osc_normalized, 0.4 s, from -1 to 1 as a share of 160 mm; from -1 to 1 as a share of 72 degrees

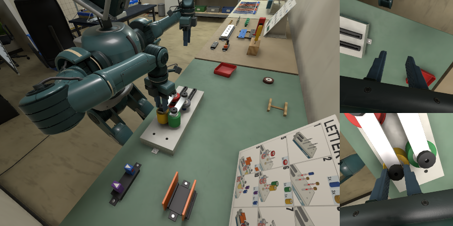R 336 -131 132, 0 0 -100, 97 -24 0, 27. L 284 265 243, 1 0 -100, -9 100 0, 37. Base. Camera 587 -521 542, -34 63 -70, 90 44 -5

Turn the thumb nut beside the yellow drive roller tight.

[-0.002, 0.006, -0.001, -0.006, -0.002, -0.608, 1.00, 0.000, 0.000, 0.000, 0.000, 0.000, 0.000, 0.33, 0.000, 0.000, 0.000]
